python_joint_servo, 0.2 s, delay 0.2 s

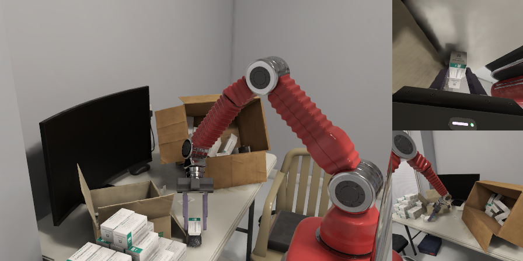R joints 11 40 104 33 65 -148, 491 47 778, -27 56 -78, -91 -41 1, 52. Camera 47 1011 1490, 40 -86 -32, -91 -42 0
arm.servo_j([0.192, 0.703, 1.820, 0.585, 1.132, -2.579])
arm.gripper.move(0.052)

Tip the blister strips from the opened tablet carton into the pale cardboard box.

arm.servo_j([0.191, 0.709, 1.822, 0.587, 1.124, -2.584])
arm.gripper.move(0.049)
